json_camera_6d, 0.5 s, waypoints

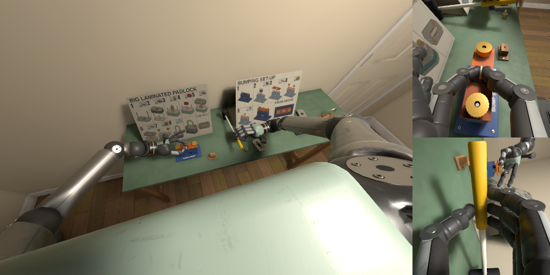R 180 -4 789, -95 30 3, -21 -58 -79, 12, tips 0 -16 145, 23 15 146, 0 14 146, -23 13 146. L -114 42 730, 86 -4 51, 31 83 -46, 0, tips 0 7 144, 23 -77 145, 0 -6 146, -23 -78 145. Base. Head -16 58. Camera 1599, 0 -52 -85
{"right": {"position": [0.180, -0.004, 0.789], "rotation": [0.221, 0.756, -0.616, -0.205, -0.582, -0.787], "gripper": 0.012, "thumb": [0.000, -0.016, 0.145], "index": [0.023, 0.015, 0.146], "middle": [0.000, 0.014, 0.146], "ring": [-0.023, 0.013, 0.146]}, "left": {"position": [-0.114, 0.042, 0.730], "rotation": [0.403, -0.551, -0.731, 0.310, 0.833, -0.458], "gripper": 0.000, "thumb": [0.000, 0.007, 0.144], "index": [0.023, -0.077, 0.145], "middle": [0.000, -0.006, 0.146], "ring": [-0.023, -0.078, 0.145]}, "base": [0.000, 0.000, 0.000], "head": [-0.286, 1.021]}

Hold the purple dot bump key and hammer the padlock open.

{"right": {"position": [0.191, 0.018, 0.715], "rotation": [0.259, 0.771, -0.581, -0.006, -0.600, -0.800], "gripper": 0.000, "thumb": [0.000, 0.007, 0.134], "index": [0.023, 0.002, 0.141], "middle": [0.000, 0.002, 0.142], "ring": [-0.023, 0.001, 0.141]}, "left": {"position": [-0.114, 0.042, 0.730], "rotation": [0.402, -0.551, -0.731, 0.310, 0.833, -0.458], "gripper": 0.000, "thumb": [0.000, -0.013, 0.132], "index": [0.023, -0.077, 0.145], "middle": [0.000, 0.025, 0.127], "ring": [-0.023, -0.078, 0.145]}, "base": [0.000, 0.000, 0.000], "head": [-0.284, 1.019]}
